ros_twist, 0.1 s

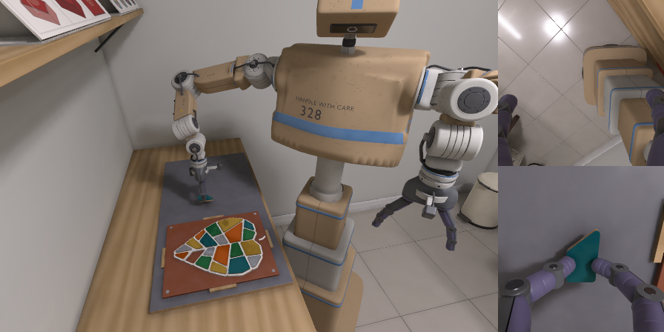R 222 -437 61, 0 0 -100, 78 63 0, 16, tips 0 -14 146, 0 19 147. L 324 260 285, 0 0 -100, 0 -100 0, 126, tips 0 75 146, 0 -74 147. Base. Camera 868 157 753, -72 -42 -55, -49 87 -3

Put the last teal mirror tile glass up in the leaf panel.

right_twist: {linear: {x: 0.228, y: 0.129, z: 0.023}, angular: {x: -0.02, y: -0.01, z: 0.86}}
right_gripper: {position: 0.001}
right_thumb: {thumb_x: 0.000, thumb_y: 0.000, thumb_z: 0.000}
right_index: {index_x: 0.000, index_y: 0.000, index_z: 0.000}
left_twist: {linear: {x: 0.004, y: 0.000, z: -0.001}, angular: {x: 0.00, y: 0.00, z: 0.00}}
left_gripper: {position: 0.126}
left_thumb: {thumb_x: 0.000, thumb_y: 0.000, thumb_z: 0.000}
left_index: {index_x: 0.000, index_y: 0.000, index_z: 0.000}
cmd_vel: {linear: {x: 0.000, y: 0.000}, angular: {z: 0.00}}
